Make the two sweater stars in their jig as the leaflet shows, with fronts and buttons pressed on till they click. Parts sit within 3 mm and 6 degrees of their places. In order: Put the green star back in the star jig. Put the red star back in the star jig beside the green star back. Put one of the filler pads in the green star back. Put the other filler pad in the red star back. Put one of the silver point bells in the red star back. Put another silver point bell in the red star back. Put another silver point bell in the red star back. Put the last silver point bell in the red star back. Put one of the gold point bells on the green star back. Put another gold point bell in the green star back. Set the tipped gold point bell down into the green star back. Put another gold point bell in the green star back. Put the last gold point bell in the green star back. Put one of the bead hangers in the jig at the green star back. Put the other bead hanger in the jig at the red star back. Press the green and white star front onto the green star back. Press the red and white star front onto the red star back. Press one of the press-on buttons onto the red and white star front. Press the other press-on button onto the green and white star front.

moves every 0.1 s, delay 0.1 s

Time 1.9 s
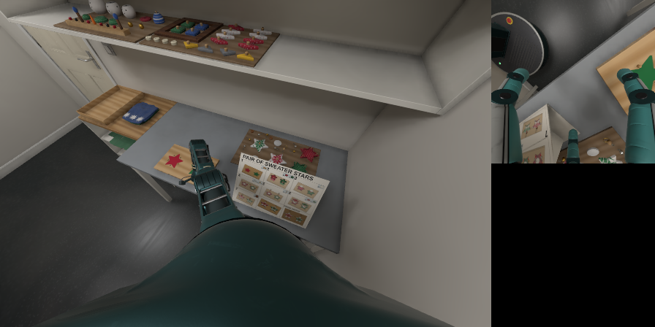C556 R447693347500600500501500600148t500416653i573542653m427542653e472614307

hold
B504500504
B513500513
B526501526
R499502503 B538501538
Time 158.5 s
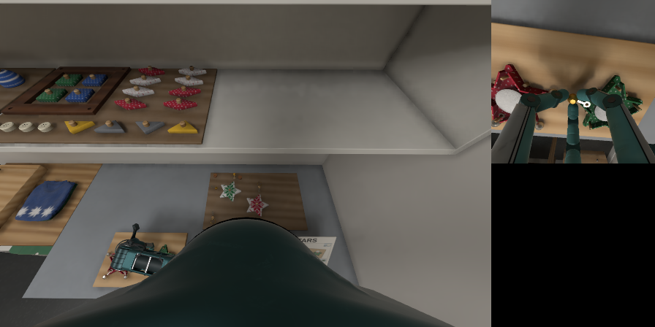C556 R385710270500600500591500459016t500483652i514508652m486508651e465640251

R500481500e499479500
R500488500e499486500
hold
hold
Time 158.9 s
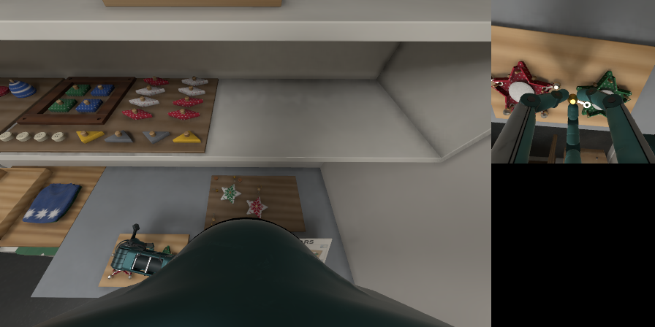C556 R385711270500600500591500459016t500483652i514508652m486508651e464640251

hold
hold
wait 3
R504502509500503500500t500498500i502501500m498501501
R509503520500507500500
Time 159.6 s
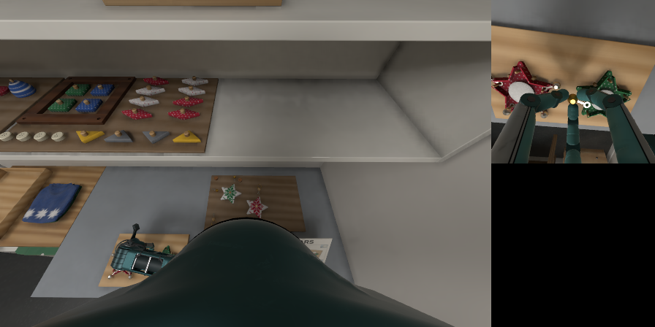C556 R386711272500600501591500458017t500483652i514508652m485508651e465640251

R517504536500513500500t500498500i503502500
R522502550500518500500m498501500
R526501557500522500500t500499500i502501500
R527501558500524500500t500499501
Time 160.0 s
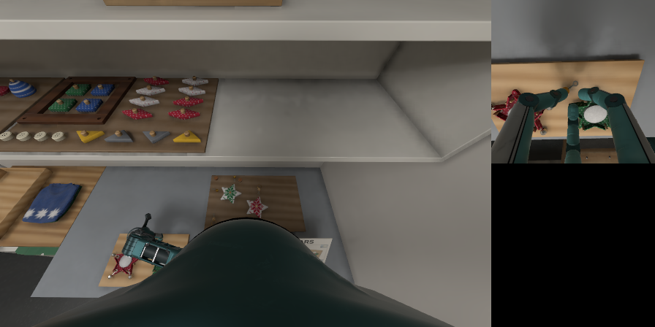C556 R394712291500600500577500436022t500481652i517510652m483510652e468641256

R529501557501524500500
R531500556501523500500
R535499554501523500500t500499500
R538499552500522500500
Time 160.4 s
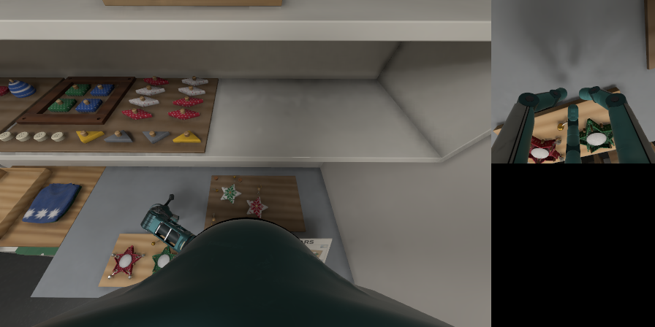C556 R406712312500600500554500416024t500480653i517510652m483510652e470641263

R542499549500520500500
R545500547501518499500
R549500543501515499500
R551500540501513499500
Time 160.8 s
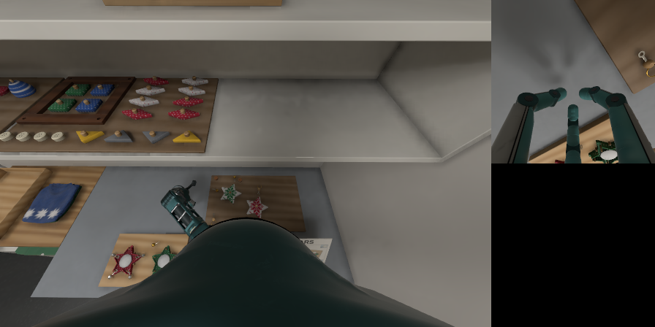C556 R425712333500600499528499404024t500479652i517510652m483510652e475640270

R551501538501510500500
R549502535500507500500
R543504531500505499500
R535506526501503499500
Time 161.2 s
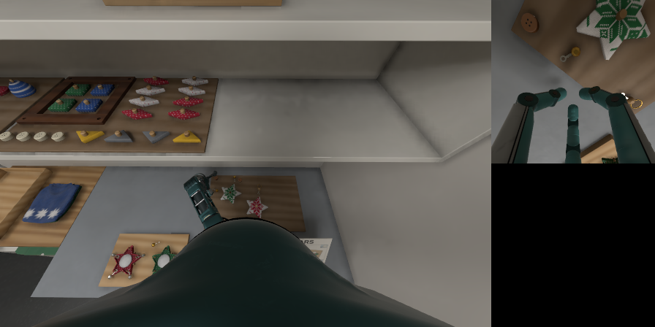C556 R446713349500600499514499401024t500479652i517510652m483510652e481639277

R524508518
R515509510
R507506505
R503503502
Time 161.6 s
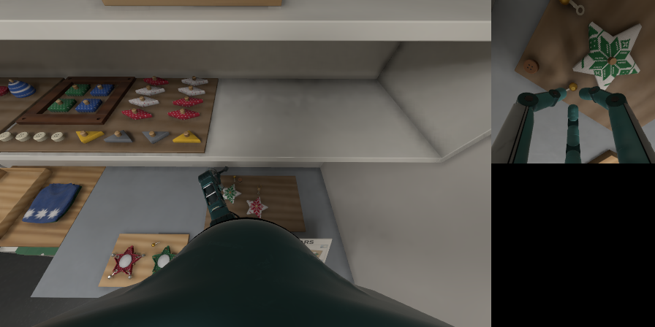C556 R456716355500600500513500401024t500479652i517510652m483510652e483638280

hold
hold
hold
R501508499500501500500
R501515500
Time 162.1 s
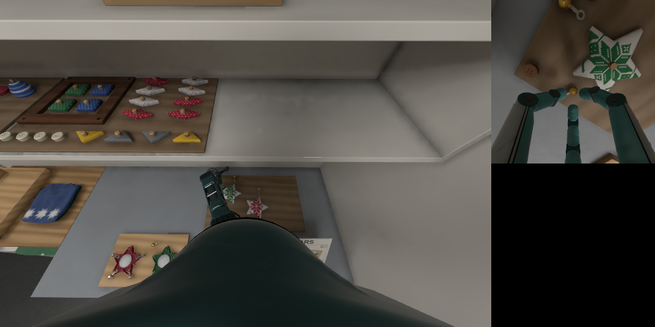C556 R456717356500600500512500401024t500479652i517510652m483510652e482638281

R500515501
R500512501
R500509500
R500505500
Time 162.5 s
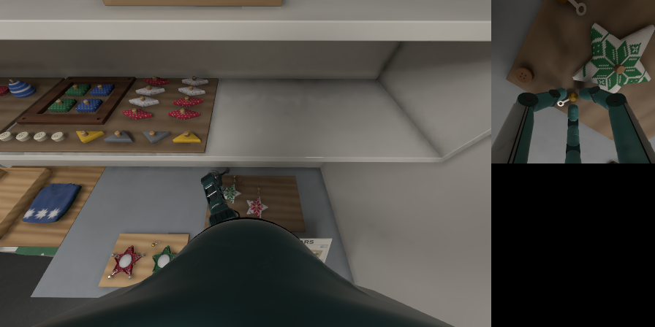C556 R456723355500600500512500401024t500479652i517510652m483510652e481636284

R500502500
hold
hold
Rt500503500i498499500m501499500
Rt500505500i496498500m503498500
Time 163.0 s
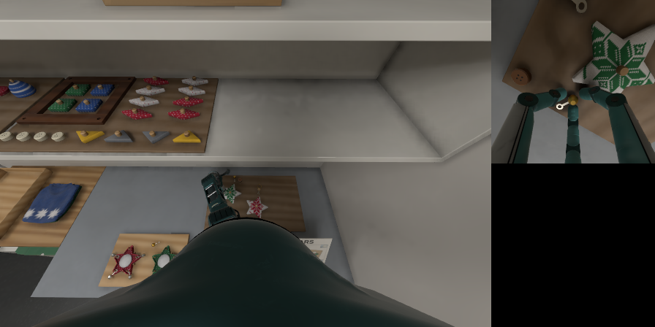C556 R456724356500600500512500401023t500480652i517510652m483510652e481635285

hold
Rt500505500i496498500m503498500
Rt500505500i496498500m503498500
Rt500505500i496498500m504498500
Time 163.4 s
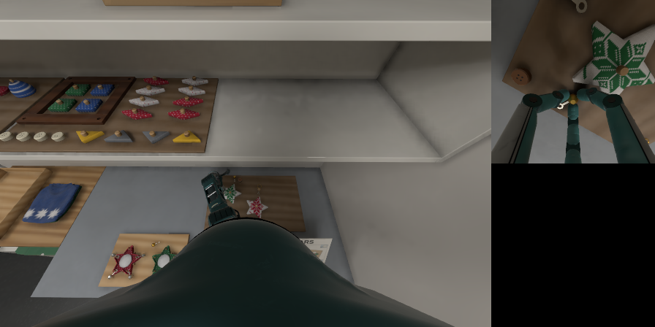C556 R456724356500600500512500401015t500485653i514508653m486508653e481635285

Rt500502498i497498498m503498498
Rt500505497i493496496m507496496
Rt500508495i489494493m511494493
Rm510494494
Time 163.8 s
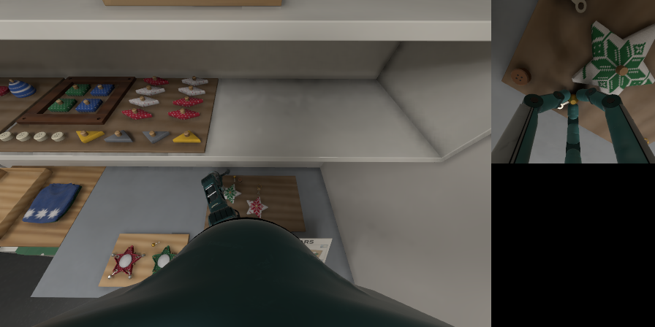C556 R456724356500600500512500401013t500486652i513507652m487508652e481636284

R500499500
R500496500
R500492500t500507497
R500488500
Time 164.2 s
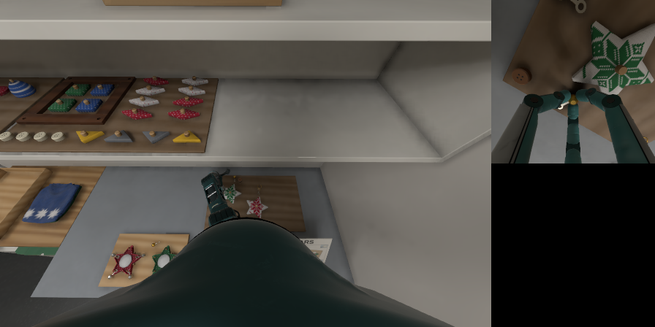C556 R456723356500600500512500401012t500486652i512507652m487508652e482636283

R500485500
R500487500
R500490500
R500495500
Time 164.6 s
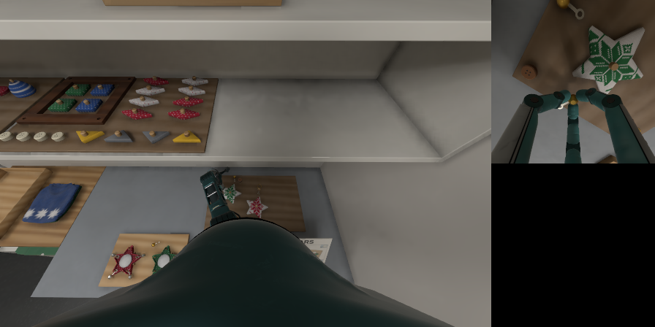C556 R456717356500600500512500401012t500486652i512507652m487508652e483638281

hold
hold
R498497499t500506497i491495495m509495496
R494495496500499500500i492496496m508496496
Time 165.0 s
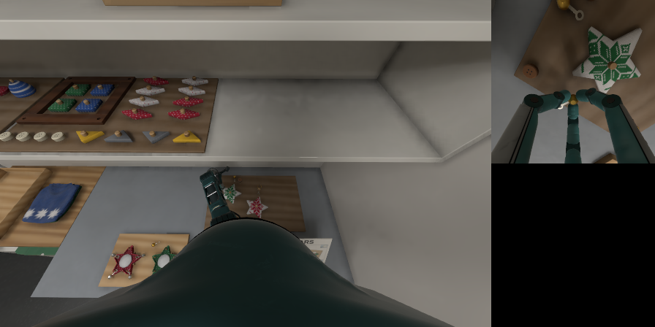C556 R456716355500600500512500401012t500486652i512507652m487508652e483638280

R483493489500496500500t500505498m507496497
R471492481500494500500t500504498i493497497m507497497
R458493473500492500500i494497497m506497497
R449496466500489500500i494497497
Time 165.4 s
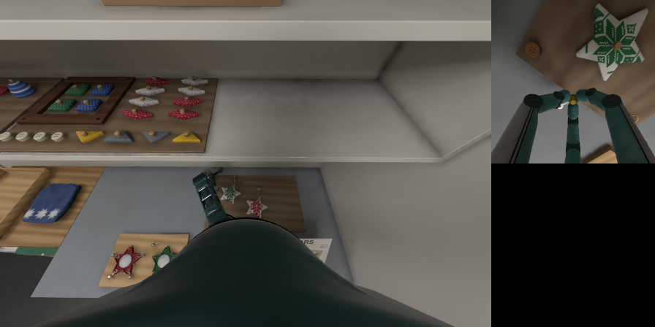C556 R444713348500600500520500402013t500486652i513507652m486508652e480640275

R445498463500487500500t500504498i494497497m506497497
R446499460499486500500i494497497
R452500453499485500500i494497497
R461500447499485501500i494497497m506497497
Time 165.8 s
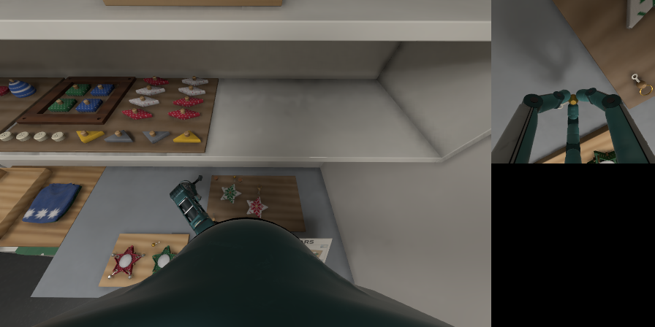C556 R420713327501600500542500409013t500486652i513507652m486508652e474640269

R474500440499485501500i494497497m506497497
R485500435500485501500i494497497m506497497
R498500433500485500500
R508500434499485500500
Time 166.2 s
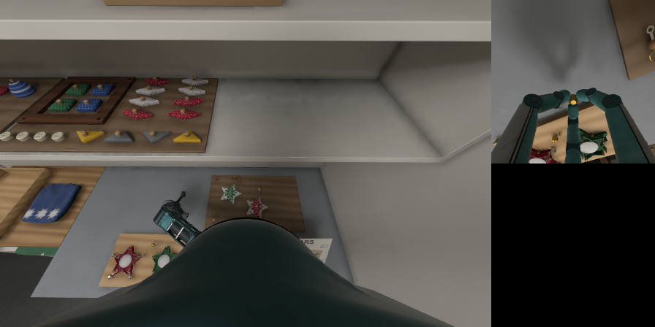C556 R414713304501600501559501419013t500486652i513507652m486508652e480645255

R513501436499487500500
R514503438499488500500
R513504447499490500500
R511506457498493500500
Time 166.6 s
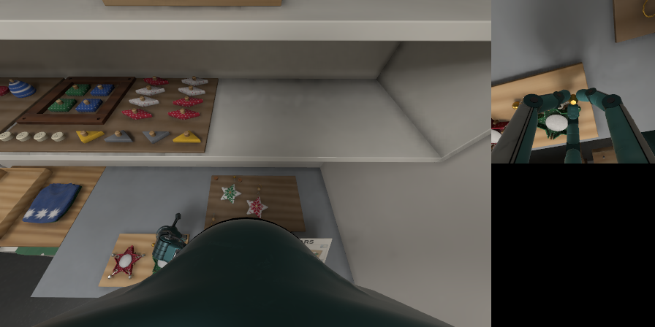C556 R419713278500600501573500431013t500486652i513507652m486508652e494647246

R506508474499496500500
R502508490
R500505498499500500500
R500502500
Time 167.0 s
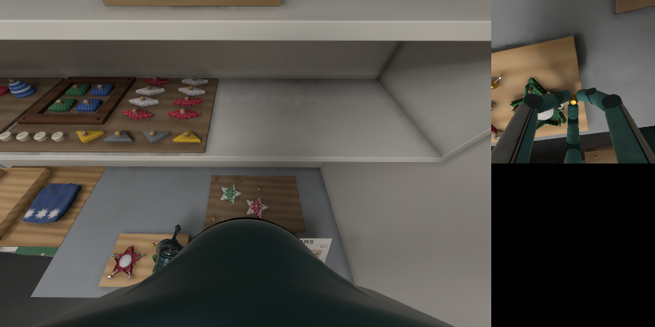C556 R421716270500600500575500434013t500486652i513507652m486508652e497647244

hold
hold
hold
R500501500
R500503500500500501500
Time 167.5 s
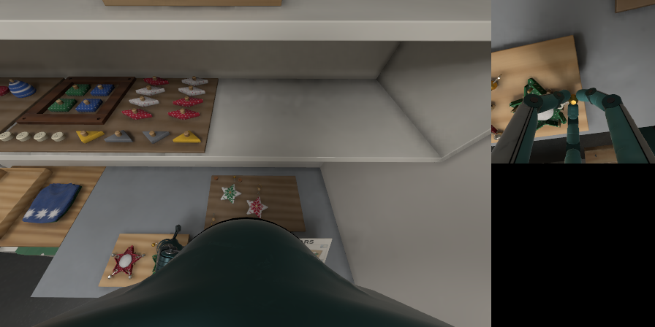C556 R421717271500600500575500434013t500486652i513507652m486508652e497647245

R500506501
R501510500
R500509500
R500508500
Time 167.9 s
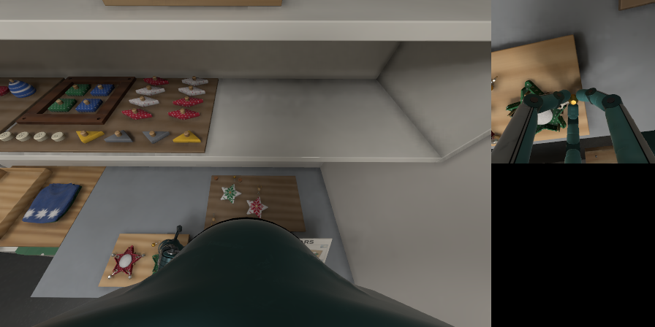C556 R421720271500600500575500434013t500486652i513507652m486508652e497647245

R500505500t500503499i494498497m506498497
R500504500i494498497m506498497
Ri494498497m506498497
Ri494498497
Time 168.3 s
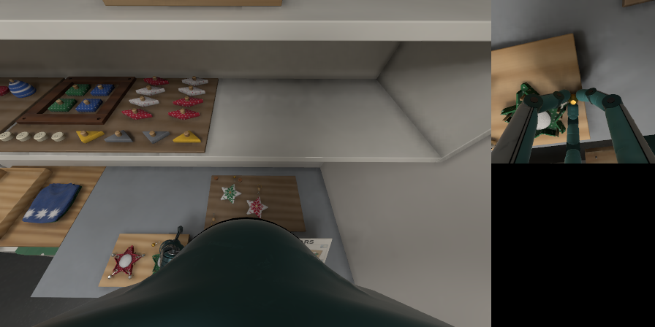C556 R421722271499600500575500434013t500486652i513507652m486508652e497647245

Ri494498497
Ri494498497
Rt500502499i495498498m504498498
Rt500501500i498499500m501499500
Rt500499500i501500500m499500500
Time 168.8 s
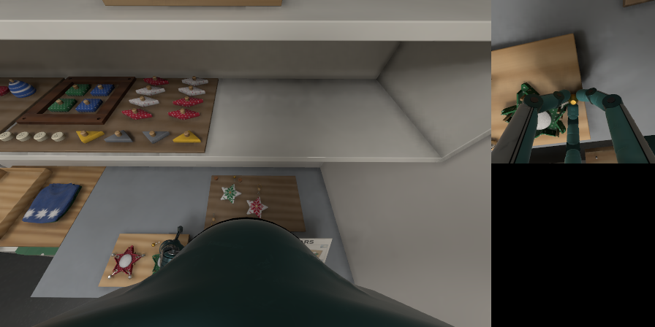C556 R421722271499600500575500434014t500486652i513507652m486508652e497647245

Ri501501500m499501500
Rt500498500i502501500m499501500
Rt500497500i502501500m498501500
Rt500497500i503502500m498501500
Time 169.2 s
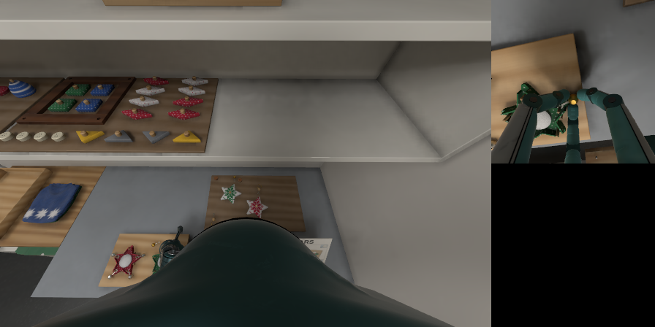C556 R421722271499600500575500434018t500483652i515508652m484509652e497647245

hold
Rm500500499
Rm501500500
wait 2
R500499500
R500495500
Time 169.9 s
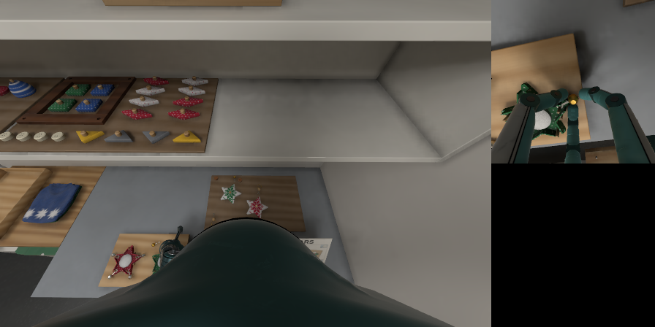C556 R421722271499600500575500434021t500482652i517510652m484509652e497647245

R500489500t500498500m499500500
R500477500500502500500
R501463502500505500500m499501500
R501448508500511499500
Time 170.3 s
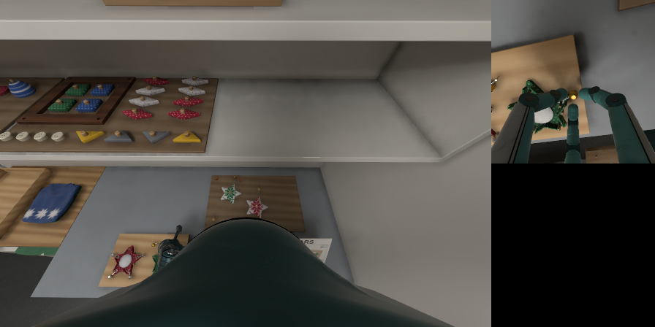C556 R421714271499600500574501432023t500480652i517510652m483510652e498647244

R502442516500517499500
R503455528500518499500i501500500
R504477538500515499500
R503493536500511499500
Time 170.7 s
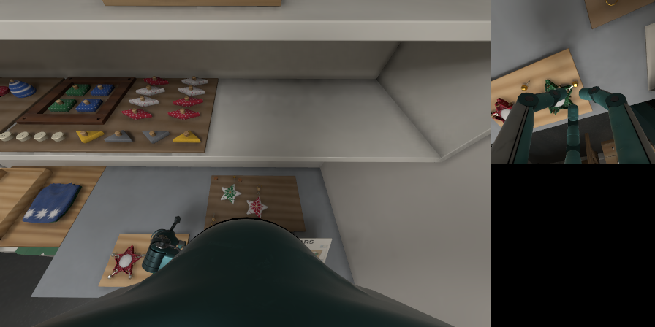C556 R422694280499600500557500418024t500480652i518510652m483510652e494647246

R503501526500507499500
R502504514
R501503505
hold
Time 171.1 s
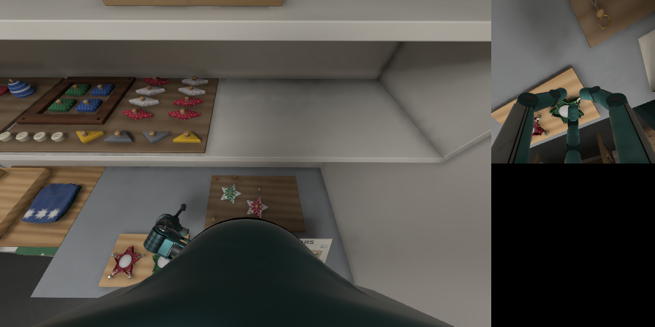C556 R423694289500600500549500413024t500480652i518510652m483510652e491647247

hold
B500500498
B499500491
B497500480
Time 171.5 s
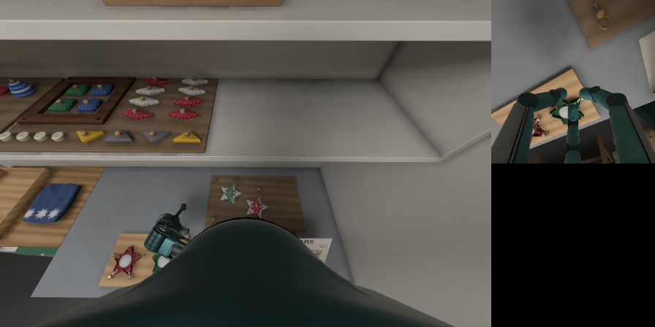C556 R423694289500600500549500413024t500480652i518510652m483510652e491647247

R500500500500501500500 B495500469
B494500459
R501500500 B493500450
B491500442
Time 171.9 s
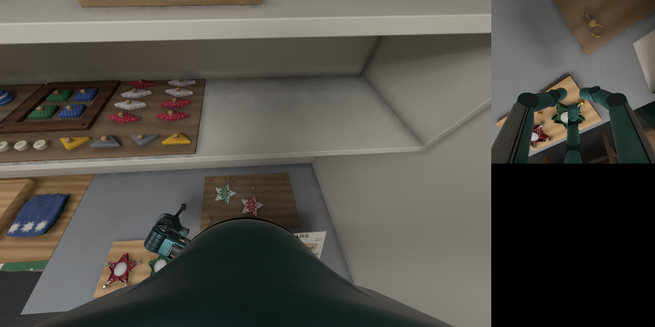C556 R423695289500600500549500413024t500480652i518510652m483510652e491647248

B490501435
B490501429
B489501425
B488501421
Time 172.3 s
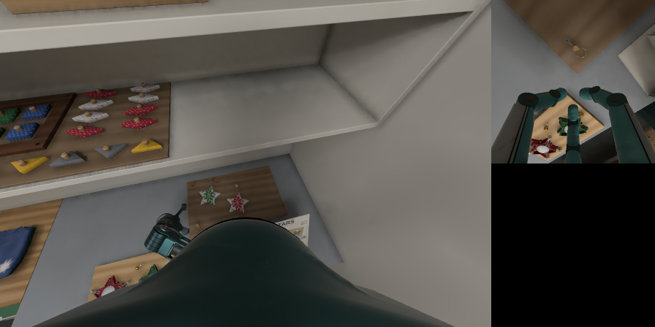C556 R423695289500600500549500413024t500480652i518510652m483510652e492647247

B488501419
B488501418
B488501420
B488501422
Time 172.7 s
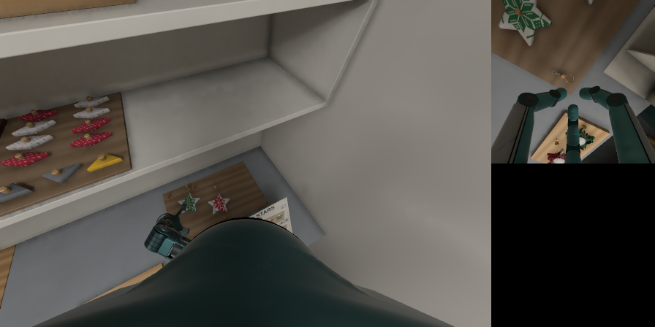C556 R423695289500600500549500413024t500480652i518510652m483510652e492647247

B489501425
B490501430
B491501437
B492501444
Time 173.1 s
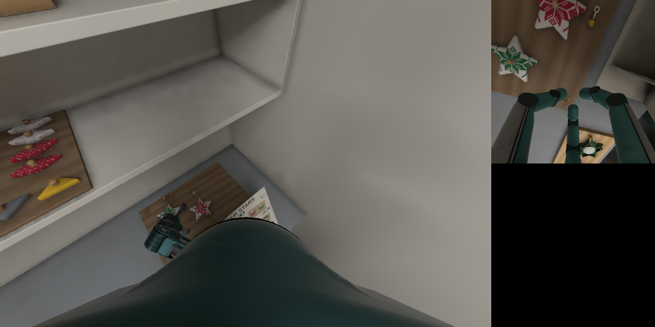C556 R423695289500600500549500413024t500480652i518510652m483510652e492647247

B493501453
B494500462
B495500472
B497500481
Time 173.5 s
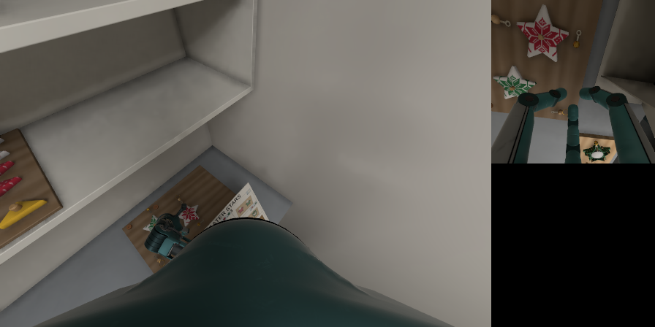C556 R423695289500600500549500413024t500480652i518510652m483510652e491647247

R499500500
R499500500 B495500504
B484500518
B472499532
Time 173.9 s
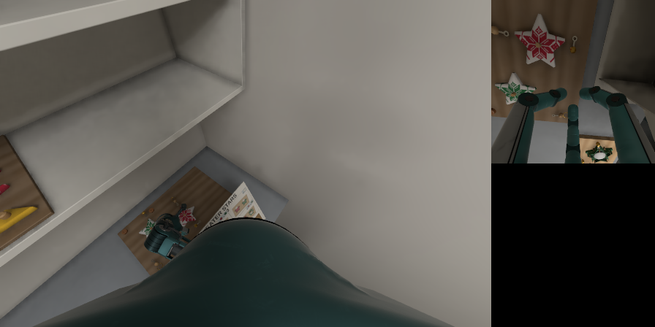C556 R423695289500600500549500413024t500480652i518510652m483510652e491647245

R499499494 B461499544
R499498493501499500500 B451498553
B443497562
B438496569
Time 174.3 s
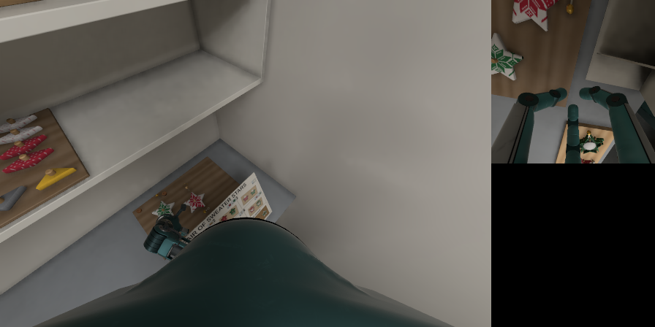C556 R423695289500600500549500413024t500480652i518510652m483510652e492647247

B435496571
B435496570
B437496568
B441496564
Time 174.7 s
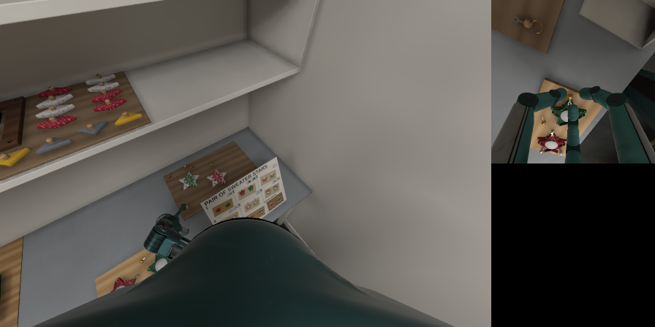C556 R423695289500600500549500413024t500480652i518510652m483510652e491647244

B447497556
B456498546
B467498535
B478499524
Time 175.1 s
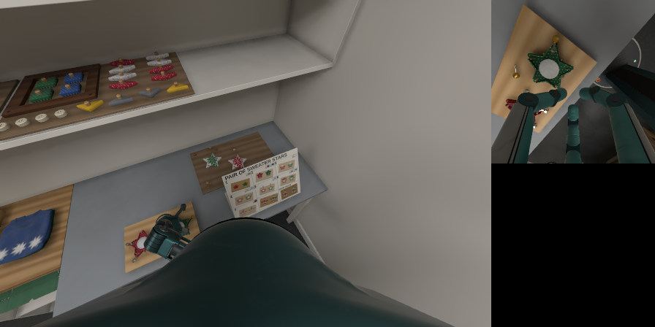C555 R423694290500600501549500413024t500480652i518510652m483510652e491647247

R501501504 B490499510
R501501504 B504499506
B518500513
B531500527
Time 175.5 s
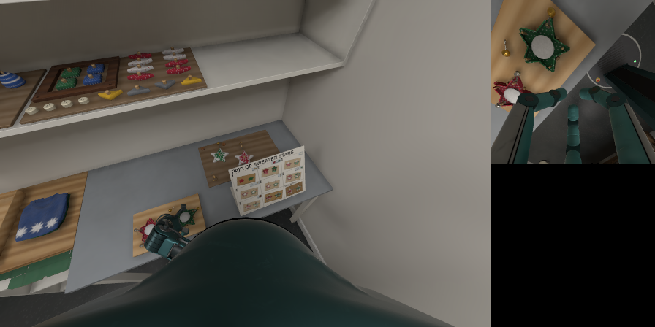C555 R423694290500600501549500413024t500480652i518510652m483510652e491647249

R499501503 B542501539
B552502549
B559503554
B563503556
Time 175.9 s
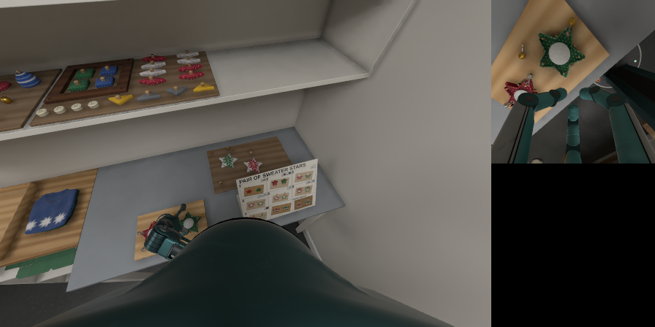C556 R423694289500600500549500413024t500480652i518510652m483510652e491647248

B564503557
B562503556
B558503552
B551502545
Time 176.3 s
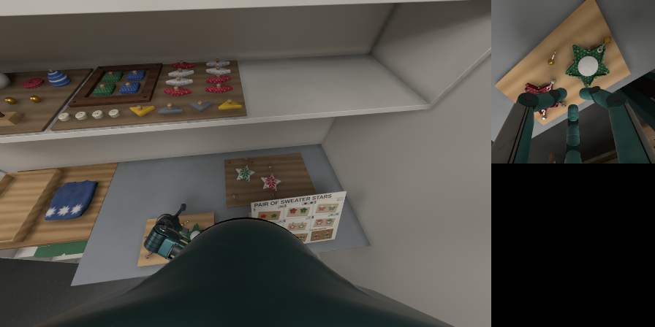C556 R423695288500600500549500413024t500480652i518510652m483510652e491647247

B541502535
B528501525
B515501513
R501499497
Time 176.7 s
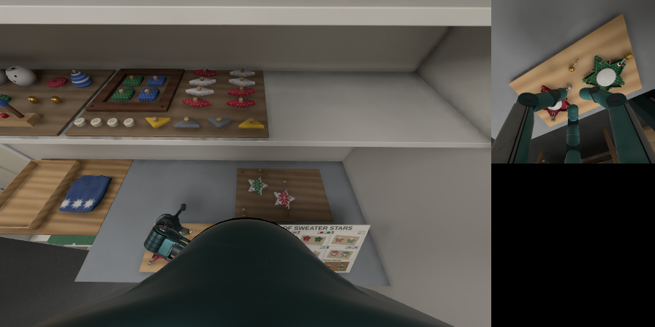C556 R423695288500600499549499413024t500480652i518510652m483510652e491647245

hold
hold
hold
hold
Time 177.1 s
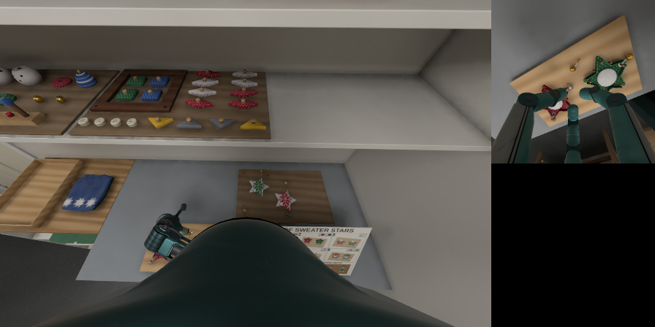C555 R423695290500600500549500413024t500480652i518510652m483510652e491647248

R504502508500507500500 B500500500
R509506513500515500500
R509519511500526500500
R506532506500534500500
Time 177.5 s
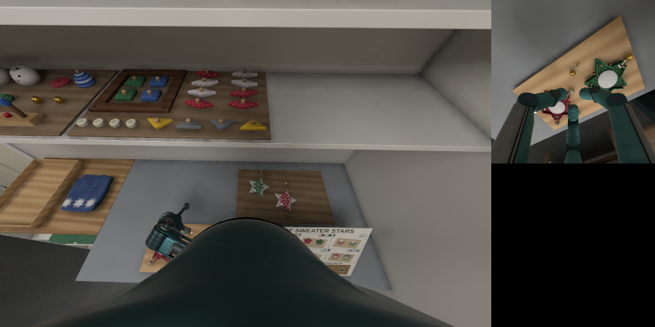C556 R425697292500600500536500407024t500480652i518510652m483510652e490647248

R502536503501535500500
R500532502501531500500
R500525501500522500500
R500518501500514500500
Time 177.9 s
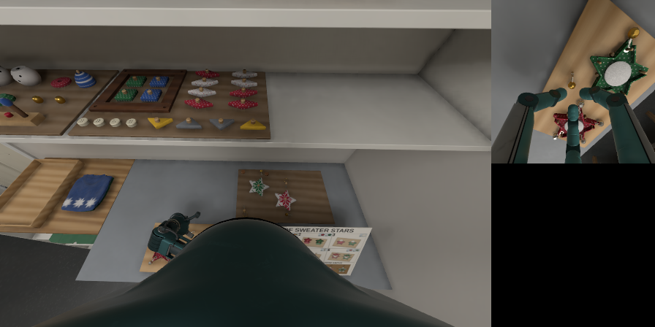C556 R427712294500600500486500401024t500480652i518510652m483510652e484646250

R501510500500508500500
R500504499500504500500
hold
hold
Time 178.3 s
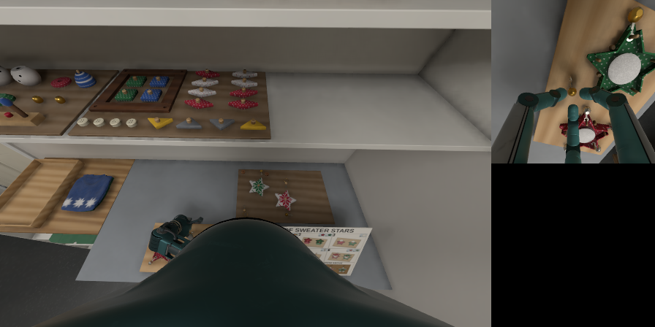C556 R426715294500600500478500402024t500480652i518510652m483510652e482646251

hold
R496499504503500503500
R493498507505500506500
R492499508507500508500
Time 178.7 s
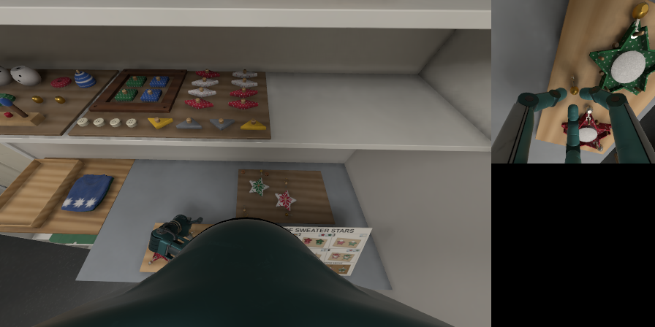C556 R425715295496600504478503403024t500480652i518510652m483510652e483646251

R492501509507500509500
R494502506505499507500
R497503503
R499504501501500501500
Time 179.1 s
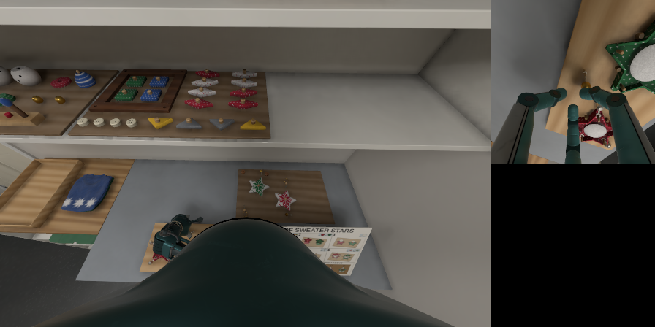C556 R422716298487599511478508403024t500480652i518510652m483510652e485646250

R500505500
R500505500
R500503499
R501501498
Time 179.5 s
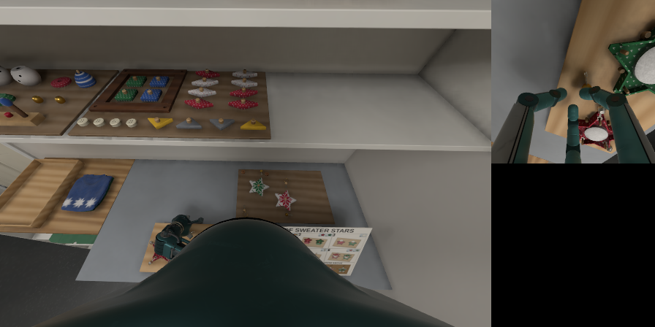C556 R422717298486598511478508403024t500480652i517510652m483510652e485646250

R503501495
R503500494i501501501
R503500494
R502501495
